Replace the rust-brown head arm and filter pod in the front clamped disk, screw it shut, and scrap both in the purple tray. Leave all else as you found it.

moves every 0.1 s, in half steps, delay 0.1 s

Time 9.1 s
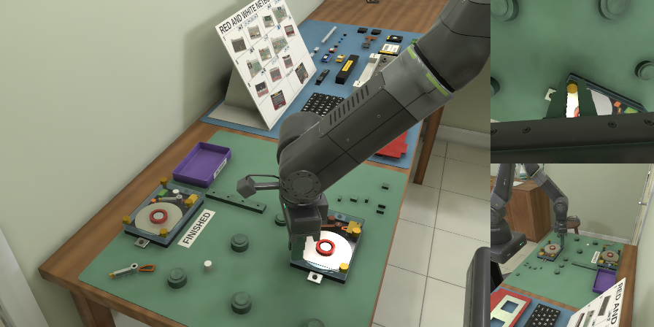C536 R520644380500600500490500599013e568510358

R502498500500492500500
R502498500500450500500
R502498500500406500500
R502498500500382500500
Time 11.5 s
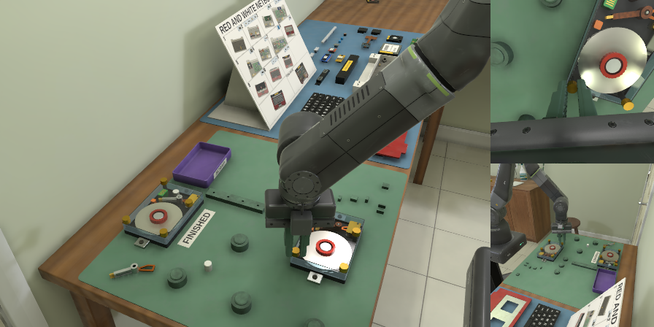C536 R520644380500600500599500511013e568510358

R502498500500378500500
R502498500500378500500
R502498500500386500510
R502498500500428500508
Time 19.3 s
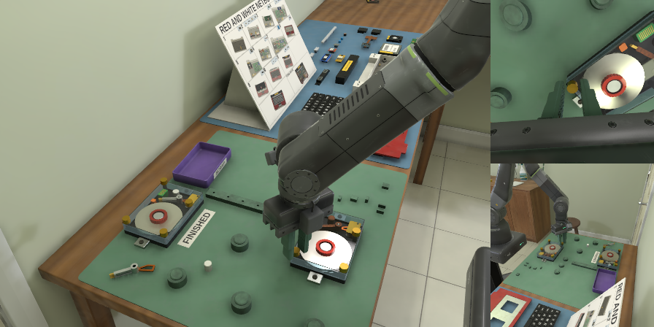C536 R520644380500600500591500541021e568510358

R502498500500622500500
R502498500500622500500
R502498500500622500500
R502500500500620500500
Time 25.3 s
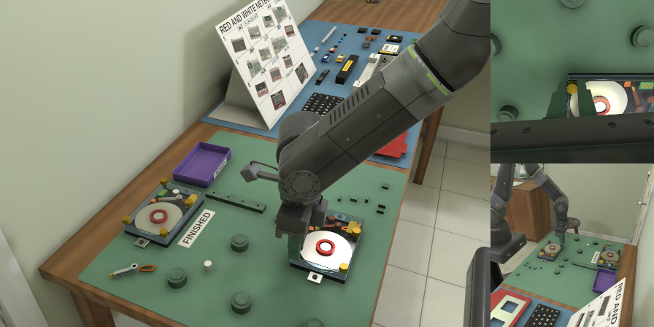C536 R520644380500600500534500594017e568510358

R502498500500502500500
R504500500500510500500
R502500500500550500500
R502500500500594500500
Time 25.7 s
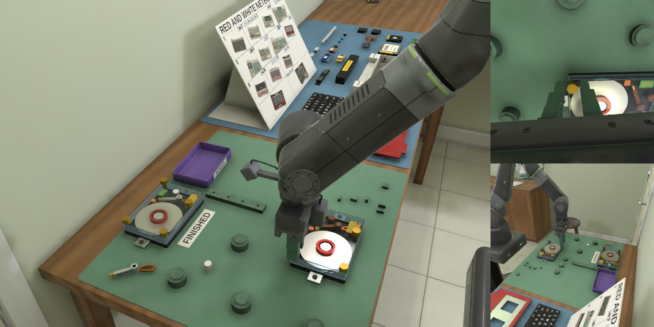C536 R520643380500600500540500591021e569509358

R502498500500616500500
R502498500500620500500
R502498500500622500500
R502500500500622500500
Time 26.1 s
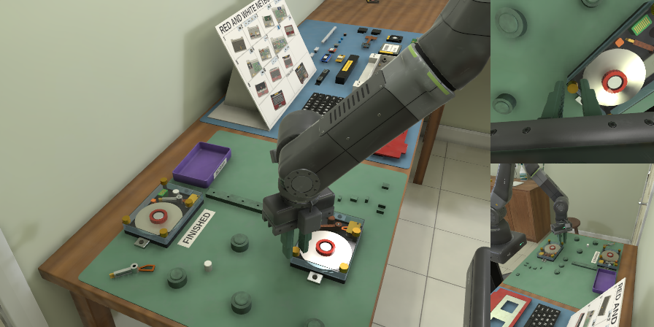C536 R519643380500600500598500520021e569509358

R502500500500622500500
R502500500500622500500
R502498500500620500500
R502498500500620500500
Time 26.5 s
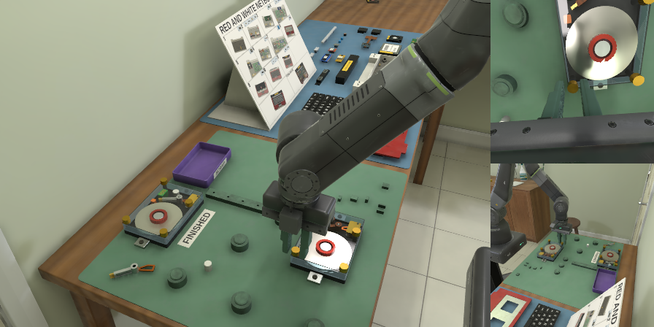C536 R519643380500600500584500445021e568510358

R502498500500622500500
R502500500500622500500
R502500500500622500500
R502498500500622500500
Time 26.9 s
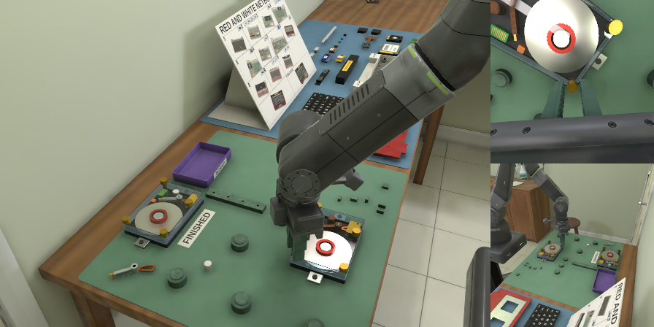C536 R520643380500600500510500401021e569510358

R502498500500620500500
R502498500500620500500
R502500500500622500500
R502498500500622502500
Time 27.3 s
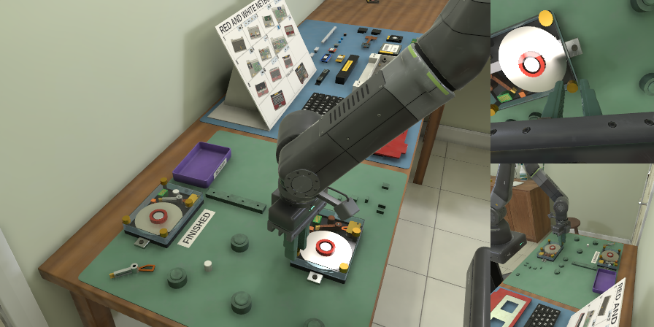C536 R520643381500600500429500430021e569510358

R502498500500620502500
R502498500500620500500
R500500500500622500500
R500500500500622500500
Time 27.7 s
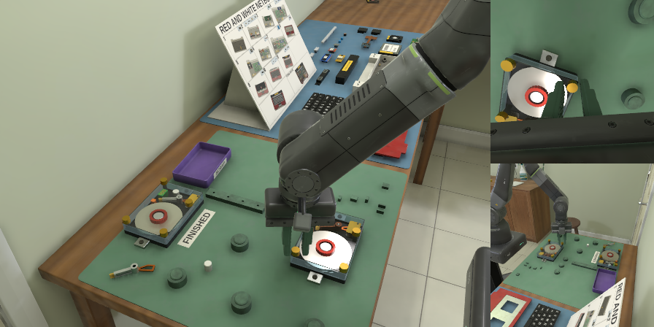C536 R520643381500600500402500522021e569509358

R502498500500622500500
R502498500500622500500
R502498500500620502500
R502500500500614502479
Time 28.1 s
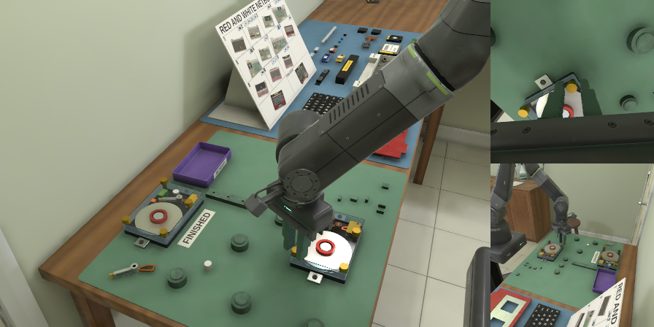C536 R520643381500600500446500584021e569510358

R502500500500576500500
R502500500500534500500
hold
R502498498
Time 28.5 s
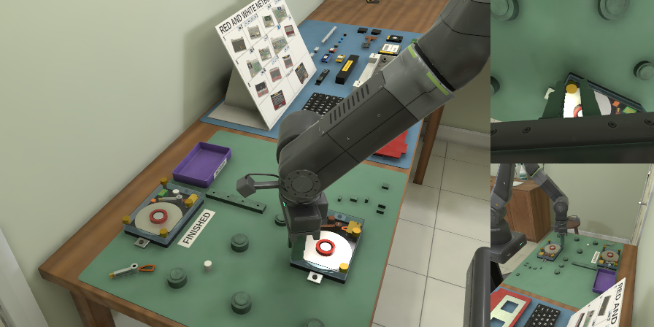C536 R520644380500600500490500599013e569509358

R500498500500500500500
hold
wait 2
R500498500500450500500
R500498500500400500500
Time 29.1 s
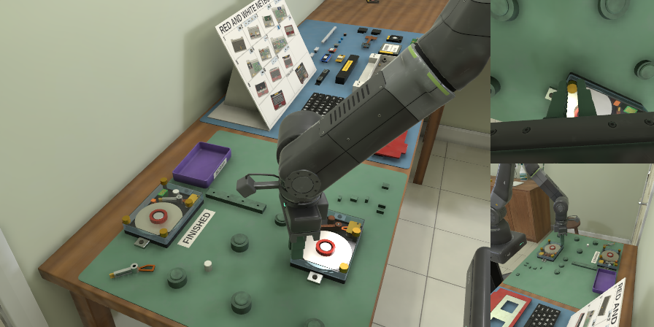C536 R520644380500600500486500599012e568510358

R500498500500378500500
R500498500500378500500
R500498500500378500500
R500498500500376500500
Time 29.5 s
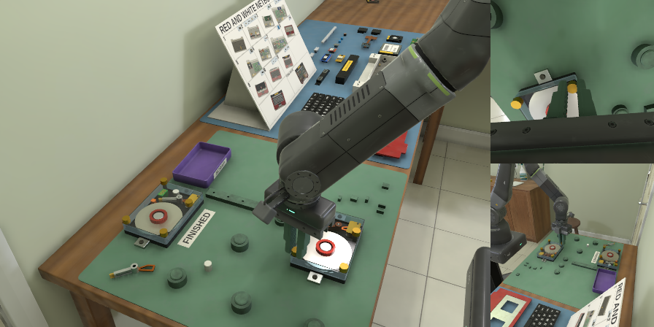C536 R520644380500600500416500554012e568510358

R500498500500376500500
R500498500500376500500
R500498500500376500500
R500498500500376500500
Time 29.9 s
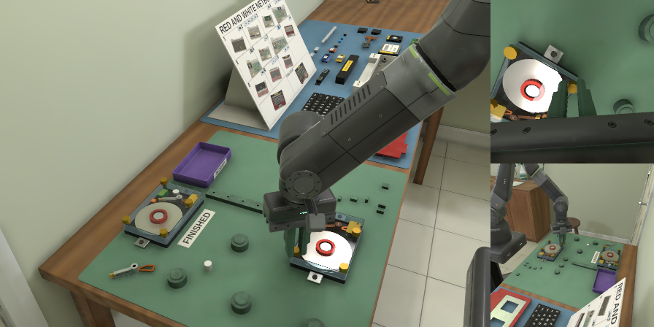C536 R520643380500600500406500467012e569509358

R500498500500378500500
R500498500500378500500
R500498500500378500500
R500498500500378500500
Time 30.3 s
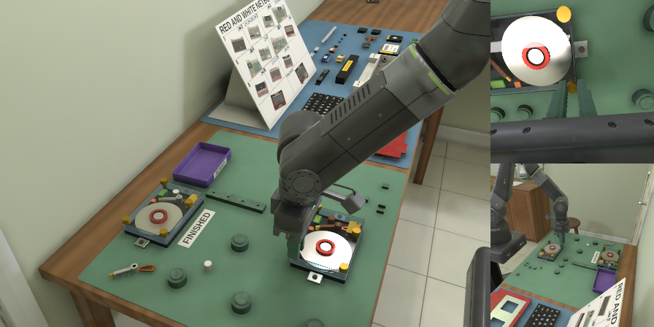C536 R520643380500600500478500402013e569509358

R500498500500378500500
R500498500500378500500
R500498500500378500500
R500498500500378500500
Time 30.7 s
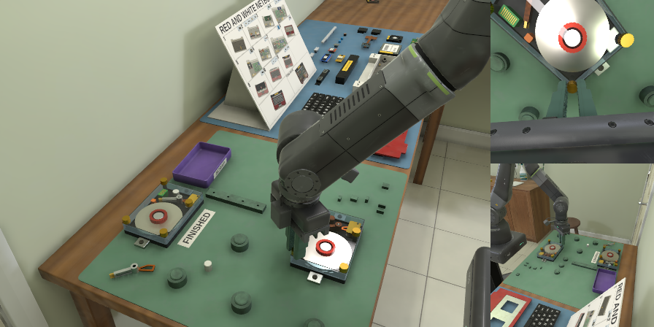C536 R520643380500600500553500415013e569509358

R500498500500378500500
R500498500500378500500
R500498500500378500500
R500498500500378500500
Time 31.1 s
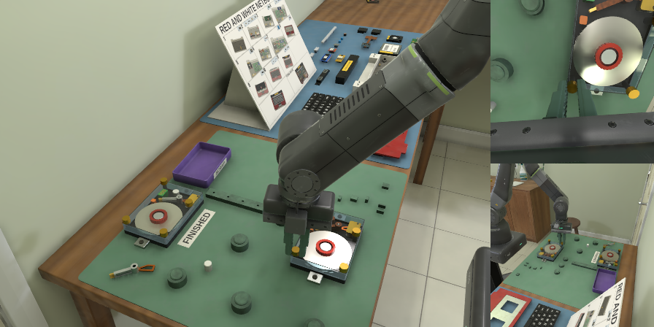C536 R520643380500600500599500488013e569510358

R500498500500378500500
R500498500500378502500
R500498500500378502500
R500498500500386500510
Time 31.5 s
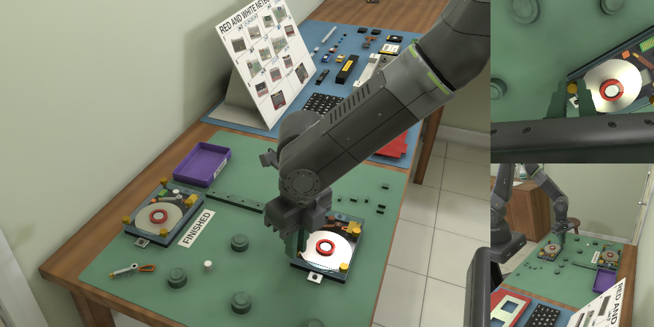C536 R520643380500600500571500570013e569509358

R500498500500426500508
hold
hold
R504498500500508500500
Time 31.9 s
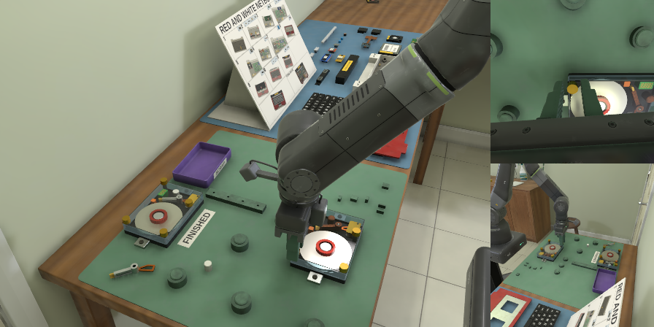C536 R519643380500600500534500594021e569509358

R504498500500550500500
R502500500500596500500
R502500500500618500500
R502500500500622500500
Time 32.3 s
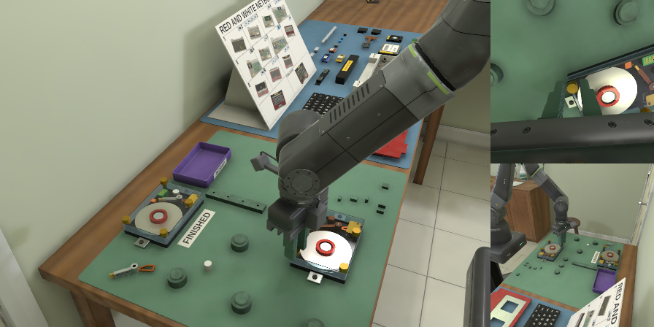C536 R520643380500600500580500560021e569509358

R502498500500622500500
R502498500500622500500
R502498500500622500500
R502500500500622500500
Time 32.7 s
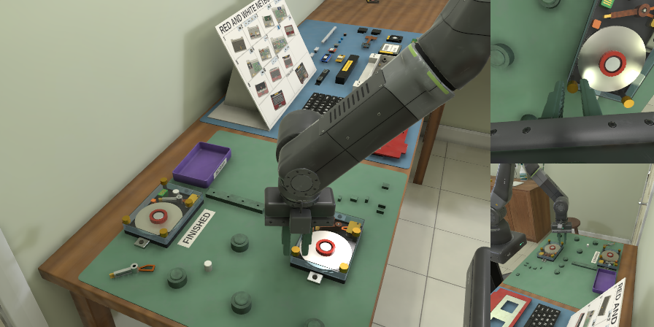C536 R520643380500600500597500475021e569509358

R502500500500622500500
R502498500500622500500
R500498500500622500500
R500498500500622500500
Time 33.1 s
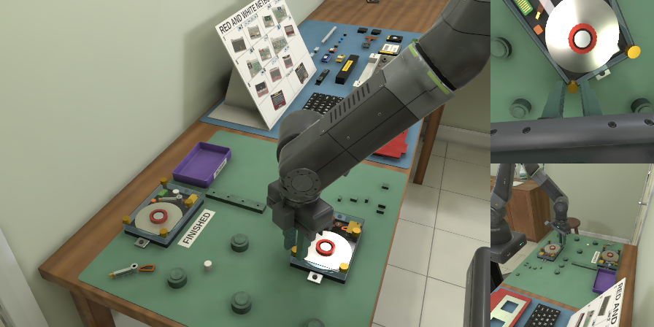C536 R520643380500600500551500414021e569509358

R502500500500622500500
R502500500500614500479
R502500500500572500500
R502498500500528500500
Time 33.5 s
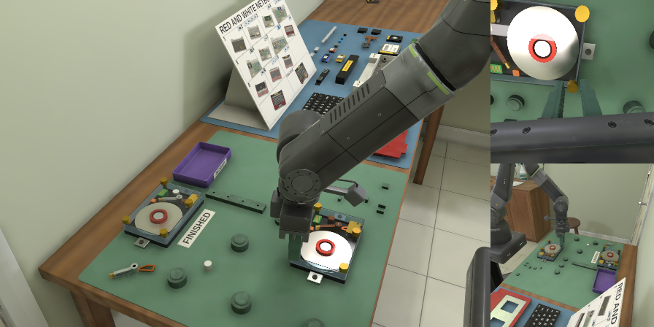C536 R520643381500600500470500405021e569509358

hold
R502498500
hold
R502498500500490500500
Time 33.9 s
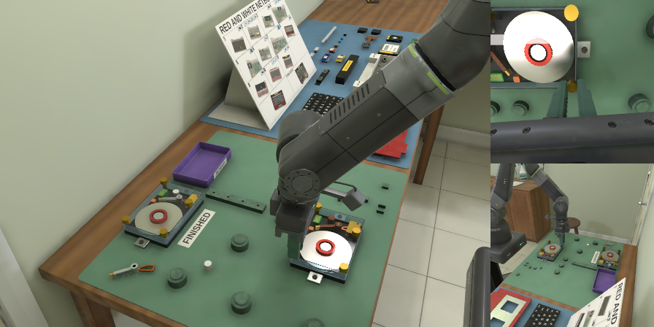C536 R519643380500600500465500406013e569509358

R502498500500450500500
R502498500500406500500
R502496500500382500500
R502496500500378500500
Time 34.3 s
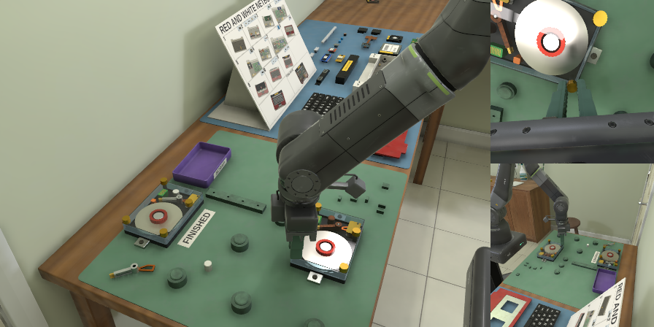C536 R519643380500600500511500401013e569509358

R502496500500378500500
R502494502500378500500
R502494502500378500500
R502494502500378500500
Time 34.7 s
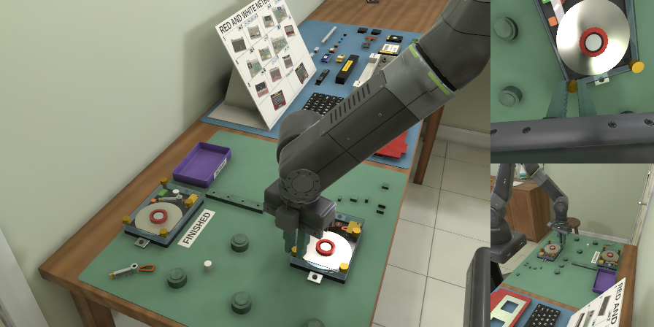C536 R520643380500600500585500447013e569509358

R502494502500378500500
R500492502500378500500
R500492502500378500500
R500496502500378502500
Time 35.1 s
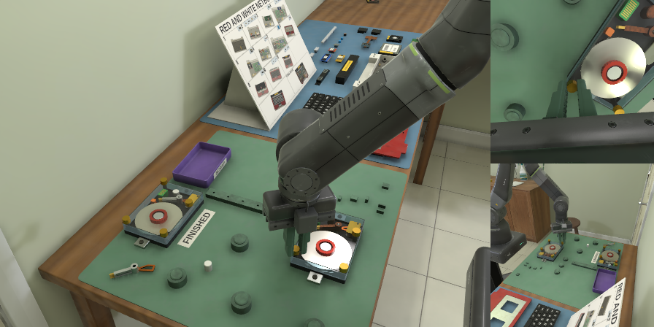C536 R520642380500600500595500533013e569509358

R500498500500378502500
R500496500500386502500
R500496500500426502500
R500498500
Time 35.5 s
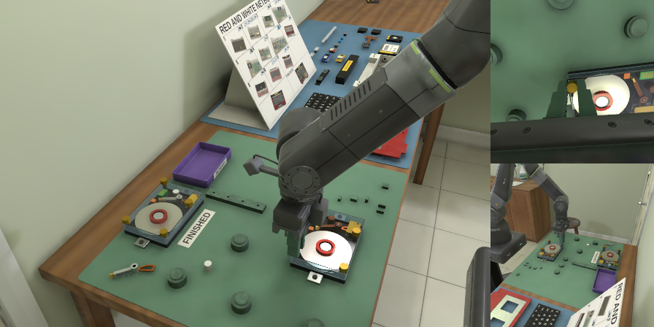C536 R520642380500600500539500592013e569509358

R502500500500496500500
hold
hold
R500494500
R500490500
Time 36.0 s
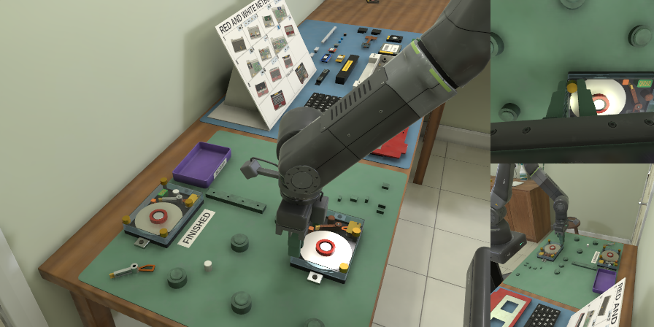C536 R520642380500600500534500594013e570509358

R502484500
R500480502500506500500
R494478510500532500500
R485478521500562500500
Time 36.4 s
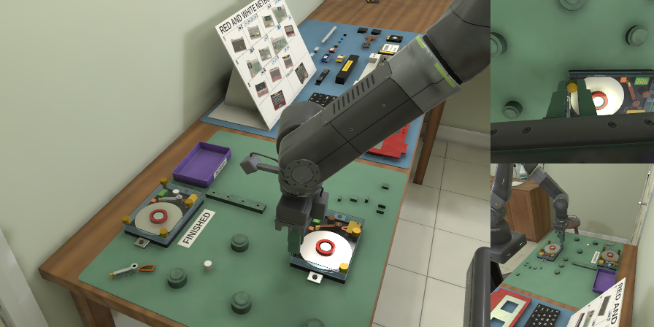C536 R519639381500600500536500593013e572508358

R468482542500588500500
R453488560502604500500
R447494569500610500500
R445496569500610500500
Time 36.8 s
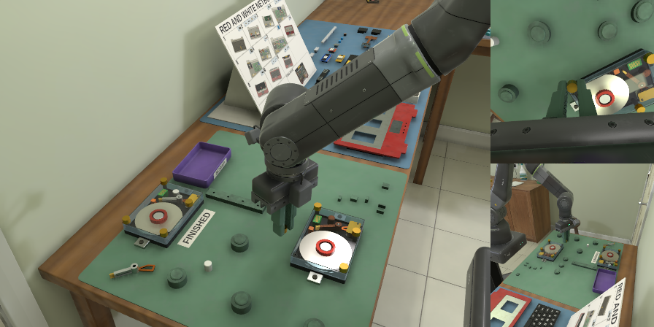C536 R513636389500600500582500557013e569509361

R445498569500610500500
R445498569502610500500
R447498569502610500500
R447498567502610500500
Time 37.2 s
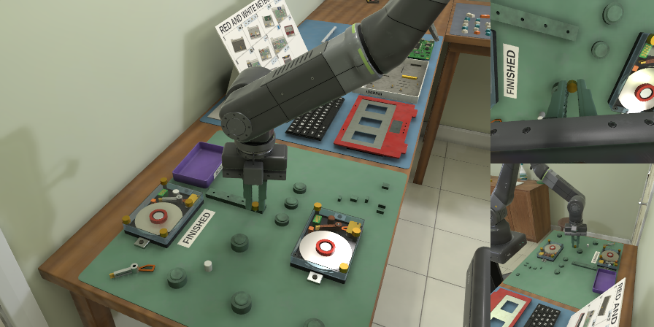C536 R501635404500600500598500480013e561515369

R447500569500610502500
R447502569500610502500
R447510569500610500500
R447518565500608500500
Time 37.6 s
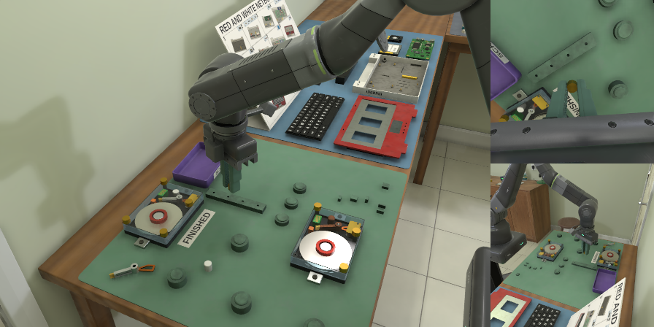C536 R488636420500600500544500410013e550526379

R460528548500598500500
R477534529502582502500
R491530512502548502500
R498520504
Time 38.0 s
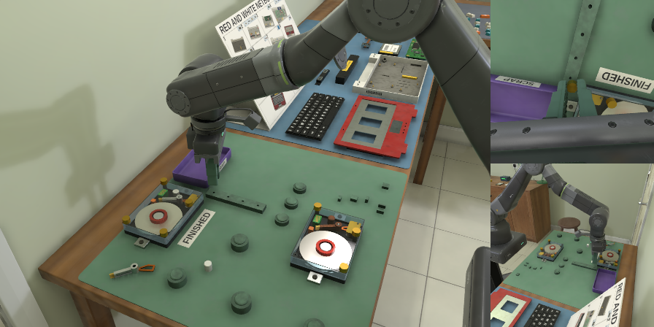C536 R480641429500600500484500401013e545533384

R502510500500502500500
R502506498
hold
hold
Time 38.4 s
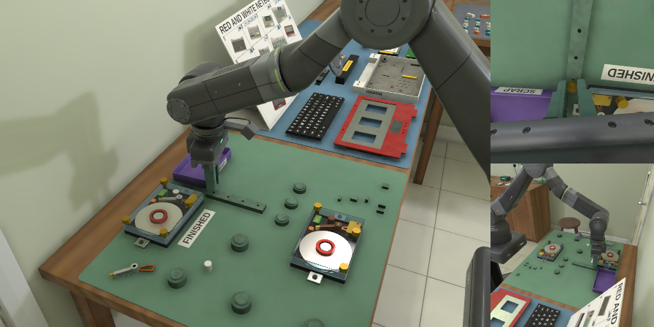C536 R480645430500600500477500403013e543535384

hold
R502502498
R500508498
R500512498
R500514500
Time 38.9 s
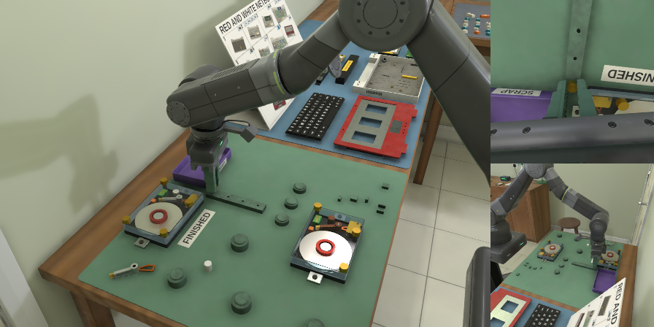C536 R480647429500600500477500403013e542536385

R502510500
R502506500
hold
hold
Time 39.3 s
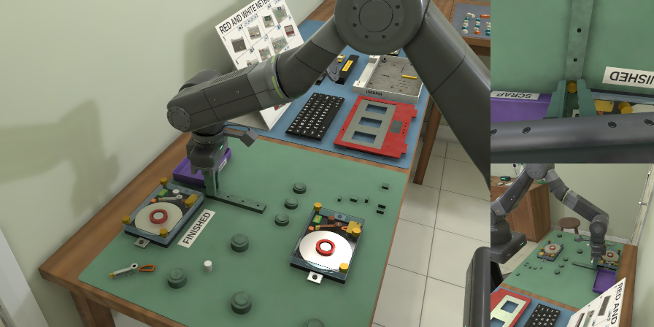C536 R480648430500600500477500403013e542537385

hold
R502498498500500500510
R502498498500500500509
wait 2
R502496500
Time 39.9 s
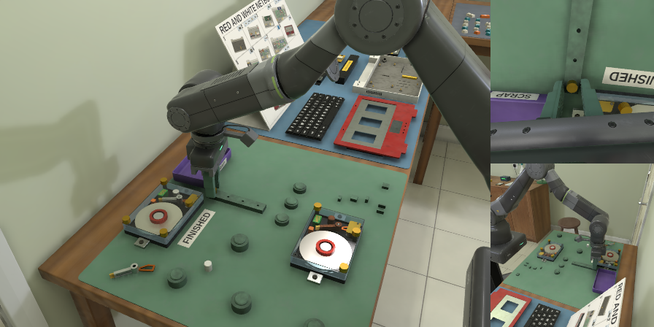C536 R480648429500600500477500403022e542537385

R502490500
R502480500
R502472500
R508464496500516500503
